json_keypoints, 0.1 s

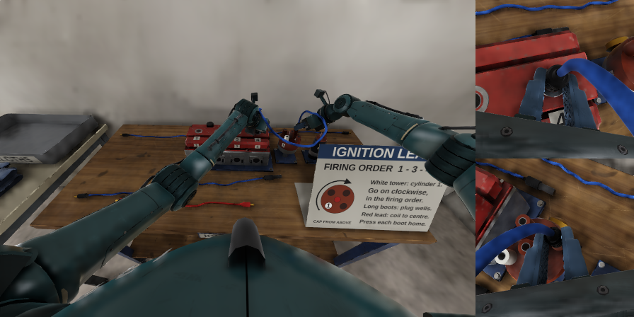R 703 -244 173, 51 42 -75, 64 -77 1, 16. L 678 -60 171, 60 -26 -75, -41 -91 -2, 20. Base. Head 2 47. Camera 107 4 583, 69 3 -72, 4 -100 0
{"right": {"points": [641.4, -293.8, 263.3, 691.0, -230.0, 172.8, 714.2, -257.8, 173.1]}, "left": {"points": [605.6, -29.2, 261.0, 669.9, -78.2, 170.2, 686.4, -41.6, 170.9]}, "base": [0.0, 0.0, 0.000], "head": [0.039, 0.812]}

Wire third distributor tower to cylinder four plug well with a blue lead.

{"right": {"points": [642.9, -294.1, 266.7, 696.4, -237.1, 175.0, 709.2, -252.5, 175.1]}, "left": {"points": [607.4, -29.6, 263.2, 674.0, -70.1, 171.4, 682.8, -51.7, 171.9]}, "base": [0.1, 0.0, 0.000]}
